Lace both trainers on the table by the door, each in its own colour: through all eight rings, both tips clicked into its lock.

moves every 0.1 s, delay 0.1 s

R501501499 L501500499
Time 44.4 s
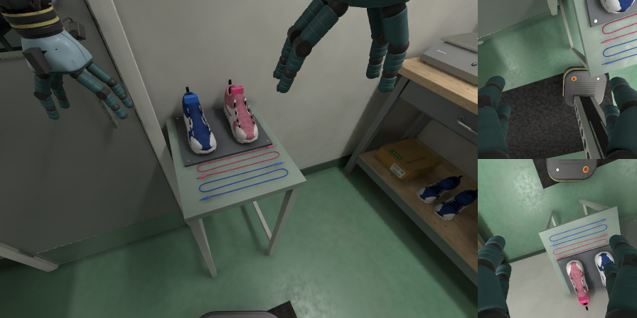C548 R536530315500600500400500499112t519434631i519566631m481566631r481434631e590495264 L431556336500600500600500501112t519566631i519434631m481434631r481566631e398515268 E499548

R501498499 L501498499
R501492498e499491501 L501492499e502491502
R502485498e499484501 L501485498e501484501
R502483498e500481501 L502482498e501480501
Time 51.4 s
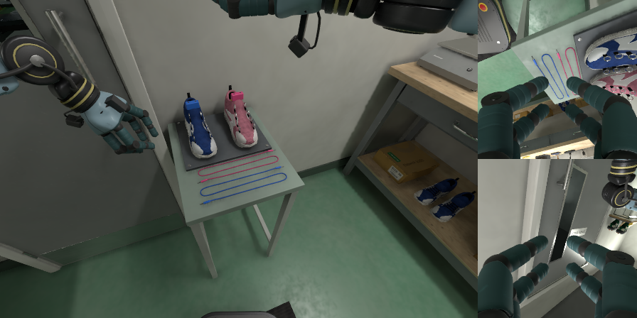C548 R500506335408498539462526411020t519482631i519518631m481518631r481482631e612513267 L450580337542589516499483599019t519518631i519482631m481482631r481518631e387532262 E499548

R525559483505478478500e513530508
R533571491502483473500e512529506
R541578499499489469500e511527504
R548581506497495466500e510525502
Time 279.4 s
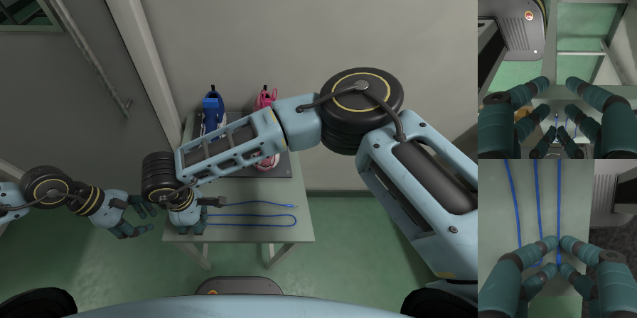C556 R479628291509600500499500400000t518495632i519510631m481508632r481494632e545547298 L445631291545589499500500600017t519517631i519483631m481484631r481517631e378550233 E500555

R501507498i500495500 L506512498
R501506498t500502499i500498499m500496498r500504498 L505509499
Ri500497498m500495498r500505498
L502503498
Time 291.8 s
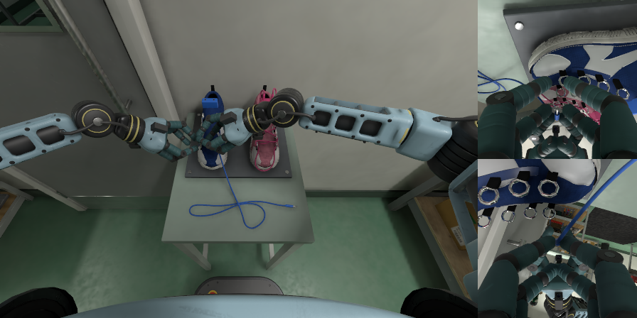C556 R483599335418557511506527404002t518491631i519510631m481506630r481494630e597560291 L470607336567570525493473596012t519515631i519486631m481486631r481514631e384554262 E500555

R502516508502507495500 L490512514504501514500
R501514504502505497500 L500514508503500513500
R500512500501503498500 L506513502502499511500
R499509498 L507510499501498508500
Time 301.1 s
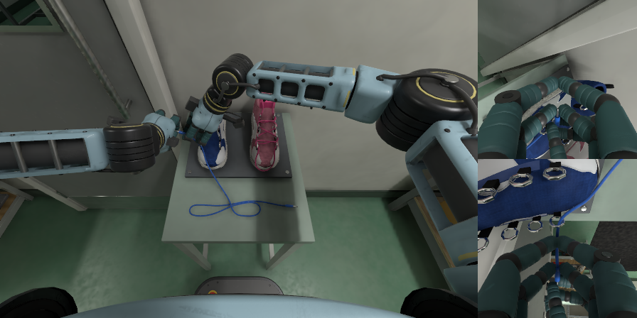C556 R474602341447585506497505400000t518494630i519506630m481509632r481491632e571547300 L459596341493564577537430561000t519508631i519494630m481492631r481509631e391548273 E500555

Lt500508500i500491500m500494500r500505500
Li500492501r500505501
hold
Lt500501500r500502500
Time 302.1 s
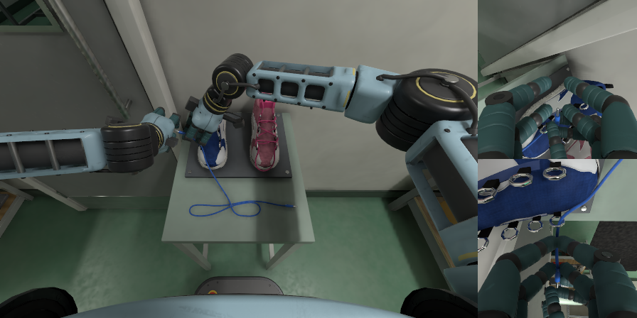C556 R474602341447585506497505400000t518494630i519506630m481509632r481491632e571547300 L458595340494564576537430562012t519514631i519486631m481486631r481514631e388548270 E500555

R496493498501500501500 L475496482491503487500
R489485497502500503500 L476500484490504484500
R482476496502501505500 L480504490489504483500
R478470496502502506500 L484507494489504482500
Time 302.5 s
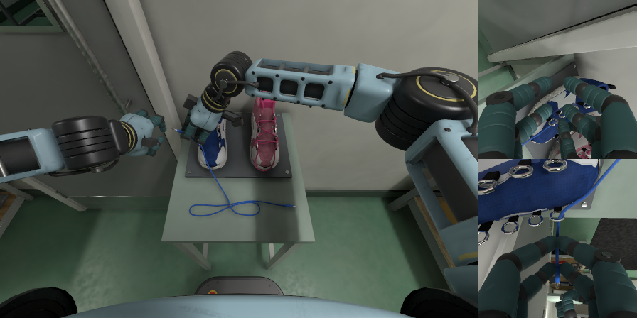C556 R472600341446584506497506400000t518494630i519506630m481509632r481491632e570547301 L451593335505571570530432567012t519514631i519486631m481486631r481514631e382548256 E500555

R476466496503502507500 L487509497488504482500
R475465497503502507500 L488510498489504482500
R474464496503502507500 L490509499490504484500i500499500
R478464496503502506500 L491507499492503487500
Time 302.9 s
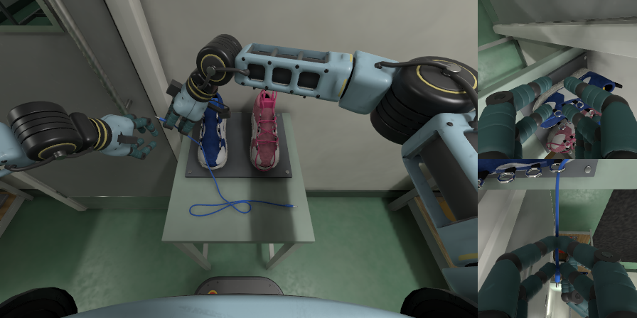C556 R462587340440579510494508401000t518494630i519506630m481509632r481491632e565542301 L445597333526577558518437576012t519514631i519486631m481486631r481514631e378549242 E500555

R495469495502504502500 L495504499495502492500
R517475496502506496500
R540487496501508491500 L501501498
R556497497500508487500 L503500498500500499500
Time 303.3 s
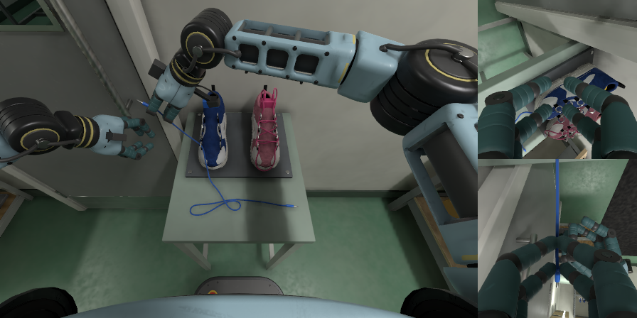C556 R462577340440579516489511401000t518494630i519506630m481509632r481491632e568535299 L444598334535577553514440579013t519514631i519486631m481486631r481514631e378549241 E500555

R563505497499508485500 L511500500499500498500
R564511498498508484500 L521500503497501496500
R562520499498507486500 L534499506495502493500
R559528500498507487500e526503494 L543499508494502491500e512496547
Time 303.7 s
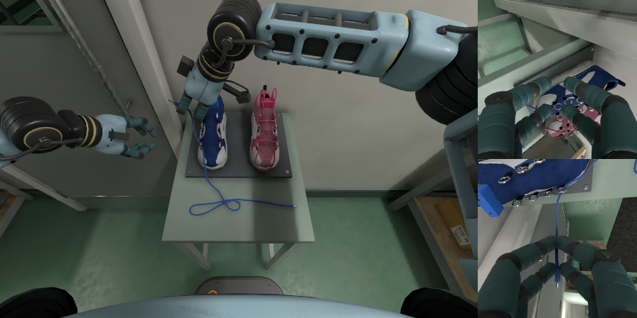C556 R482579339456587520481513403000t518494630i519506630m481509632r481491632e580531297 L448598335538577551512441580013t519514631i519486631m481486631r481514631e379549246 E500555

R557535501498507489500e525506494 L548498510494502490500
R555538501498506490500 L549498510494502490500
R545541503500504493500 L550498509494502489500
R534543505502500496500 L550498509494503489500
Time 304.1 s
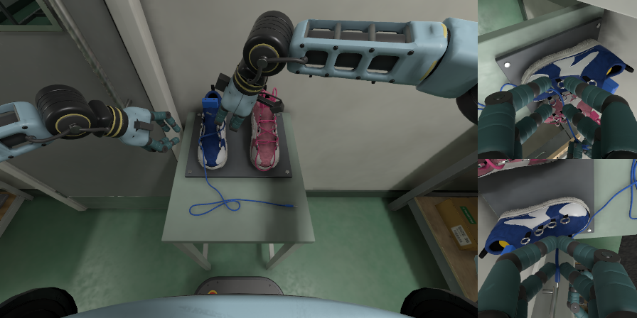C556 R502590340468592521475514404000t518494630i519506630m481509632r481491632e590532294 L464597338548576544508447584013t519514631i519486631m481486631r481514631e383547260 E500555

R520543508505497500500 L550498509494503489500
R509543510506494503500 L548499509493503489500
R502540510508492505500 L543504508493502488500
R498536510509489505500 L535509508493502487500
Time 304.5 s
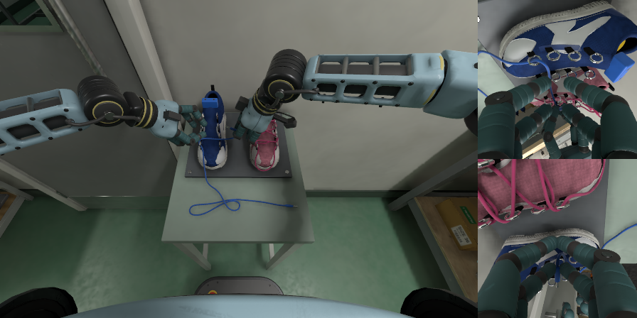C556 R508605344467591525479519404000t518494630i519506630m481509632r481491632e594540293 L482597342560572535504453588013t519514631i519486631m481486631r481514631e390548273 E500555

R494529509511487505500 L522515505493502487500
R491521509512485504500 L511518503493503489500
R491515507511486504500 L503517502495502491500
R492509505510488503500 L501514501496502492500
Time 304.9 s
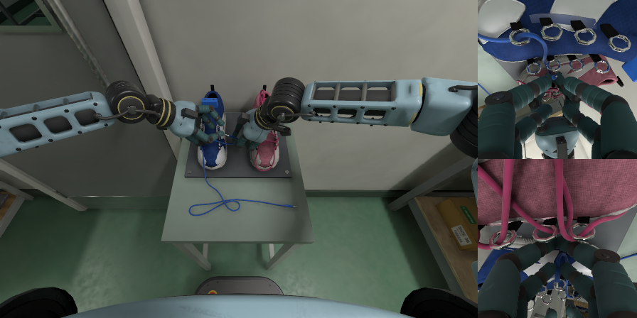C556 R506615348458586530493530405000t518494630i519506630m481509632r481491632e594546294 L489601344570566527501461592013t519514631i519486631m481486631r481514631e393553276 E500555

R496506502 L501509500
R498502500503497501500
L500502498
hold
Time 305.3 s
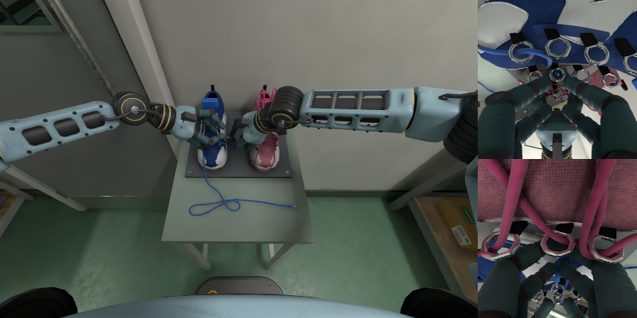C556 R504616350453583532500536407000t518494630i519506630m481509632r481491632e594548294 L490604345575562524500464593013t519514631i519486631m481486631r481514631e394556276 E500555

R500501497
hold
R500501497501499500500 L501501498
R499500498501498500500 L501502499
R496499497501498500500
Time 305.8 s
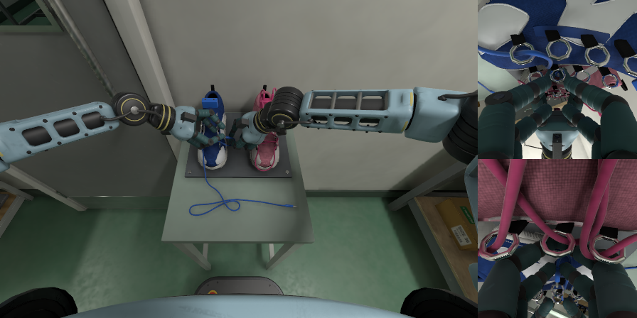C556 R504616349453582532501536407000t518494630i519506630m481509632r481491632e594548294 L489604345575562524500464593013t519514631i519486631m481486631r481514631e394556276 E500555

R494498497 L501503499
R492497496
R492497496 L500503499
R492497496
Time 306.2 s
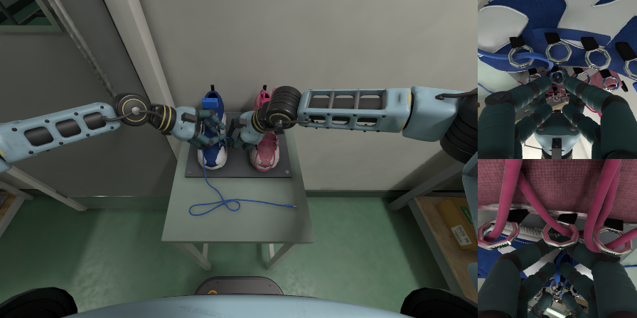C556 R502615349452582532502537407000t518494630i519506630m481509632r481491632e593548294 L490605345575562524500464593013t519514631i519486631m481486631r481514631e394556276 E500555

R492497496 L500502499
R493497496 L500503499
R494498497
R497499497
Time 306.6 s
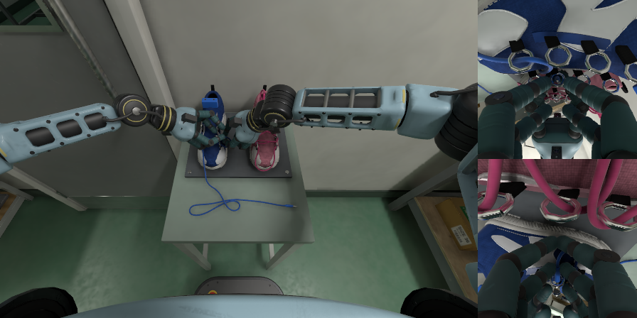C556 R499614349452582532502537407000t518494630i519506630m481509632r481491632e591548295 L489606345575562524500464593013t519514631i519486631m481486631r481514631e394557277 E500555

hold
hold
hold
Lt500496500i500505500m500504500r500495500
hold
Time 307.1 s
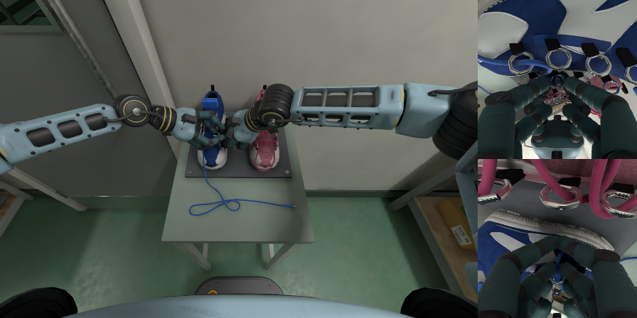C556 R498614349452582532502537407000t518494630i519506630m481509632r481491632e591547295 L489606345575562524500464593011t519514631i519486631m481487631r481513631e394557277 E500555

Li500505500r500495500
Lt500496500i500505500m500504500r500495500
Li500505500m500504500r500495500
Lt500496501i500505500r500495500
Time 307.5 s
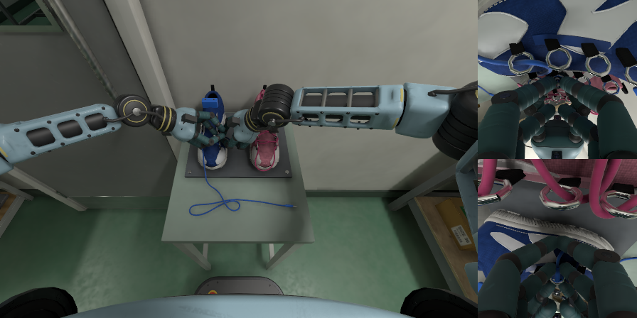C556 R498614349452582532502537407000t518494630i519506630m481509632r481491632e591547295 L489606345575562524500464593001t519509631i519492631m481492631r481507631e394557276 E500555

Lt500501501i500500499m500504501r500497500
Lt500498499i500504498m500503499r500496498
Lt500497498i500506497m500504498r500495497
Lt500495498i500508498m500505497r500493497
